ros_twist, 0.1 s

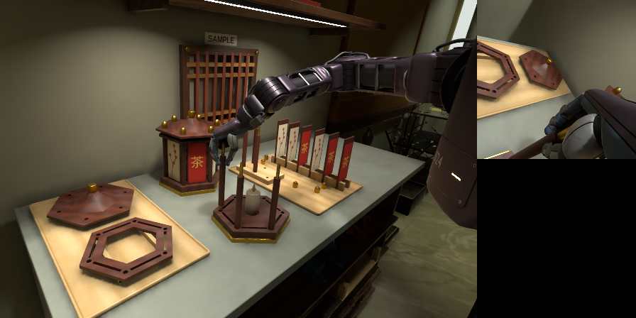R 503 -221 176, 3 1 -100, 100 -1 3, 8, tips 11 28 104, 19 48 106, 5 50 105, -9 36 47, -18 35 43. Base. Camera 293 394 446, 25 -89 -37, -96 -29 6

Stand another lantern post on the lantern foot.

twist: {linear: {x: -0.004, y: 0.005, z: -0.027}, angular: {x: 0.00, y: 0.00, z: 0.00}}
gripper: {position: 0.000}
thumb: {thumb_x: 0.000, thumb_y: 0.000, thumb_z: 0.000}
index: {index_x: 0.000, index_y: 0.000, index_z: 0.000}
middle: {middle_x: 0.000, middle_y: 0.000, middle_z: 0.000}
ring: {ring_x: 0.000, ring_y: 0.000, ring_z: 0.000}
little: {little_x: 0.000, little_y: 0.000, little_z: 0.000}
cmd_vel: {linear: {x: 0.000, y: 0.000}, angular: {z: 0.00}}
